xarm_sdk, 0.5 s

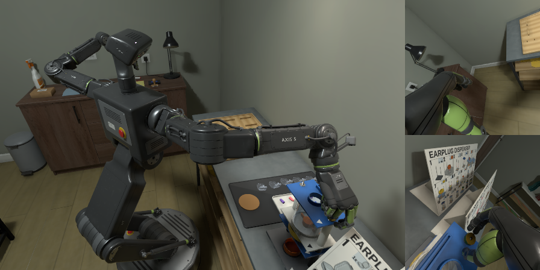R 120 -770 277, 0 3 -100, -45 -89 -3, 34, tips 15 22 125, 24 71 126, 6 72 126, -10 40 61, -21 40 56. L 312 482 385, 0 0 -100, -100 0 0, 96, tips 15 12 123, 21 -106 124, 4 -106 125, -13 -107 122, -28 -104 102. Base. Camera -416 -792 815, 61 57 -55, 67 -74 -3
right.set_servo_cartesian([119.8, -769.5, 276.6, -178.4, 0.7, -27.0])
right.set_gripper_position(303)
right.move_thumb(14.6, 22.3, 124.7)
right.move_index(23.6, 70.8, 125.6)
right.move_middle(5.9, 72.2, 125.6)
right.move_ring(-9.9, 39.8, 61.1)
right.move_little(-21.5, 39.8, 56.0)
left.set_servo_cartesian([311.6, 482.2, 385.5, -180.0, 0.0, -90.0])
left.set_gripper_position(850)
left.move_thumb(15.0, 12.0, 123.1)
left.move_index(21.1, -105.7, 124.2)
left.move_middle(4.0, -106.2, 125.3)
left.move_ring(-12.5, -106.9, 121.5)
left.move_little(-28.1, -104.4, 102.2)
base.move(0.0, 0.0, 0.0)

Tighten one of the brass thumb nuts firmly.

right.set_servo_cartesian([118.8, -769.2, 277.1, -178.3, -1.2, 27.5])
right.set_gripper_position(289)
right.move_thumb(14.9, 22.7, 124.8)
right.move_index(23.6, 70.7, 125.5)
right.move_middle(6.8, 71.3, 125.6)
right.move_ring(-9.9, 40.6, 65.9)
right.move_little(-21.5, 39.8, 58.0)
left.set_servo_cartesian([311.5, 482.4, 385.5, -180.0, 0.0, -90.0])
base.move(-0.1, 0.1, 0.0)
